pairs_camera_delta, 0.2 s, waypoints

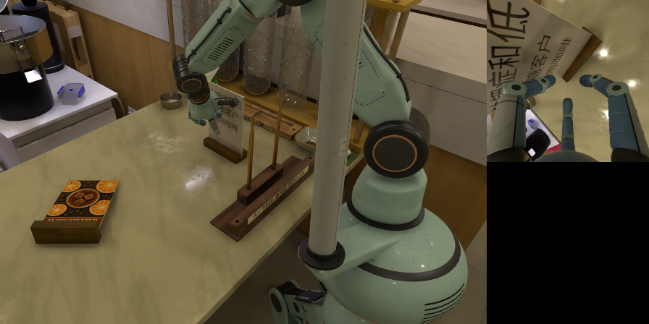R -95 -122 1112, 15 38 91, -57 79 -23, 44, tips 0 -31 147, 26 15 146, -26 14 146. Base. Camera 749, 3 -78 -63

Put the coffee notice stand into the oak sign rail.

position x=+2 y=-42 z=-31 rotation rx=-2.0 ry=-4.9 rz=+4.4 grip=+1 thumb thumb_x=+0 thumb_y=+1 thumb_z=+0 index index_x=+0 index_y=+0 index_z=+0 middle middle_x=-1 middle_y=+0 middle_z=+0 | base forward=+0 left=+0 turn_left=+0.0
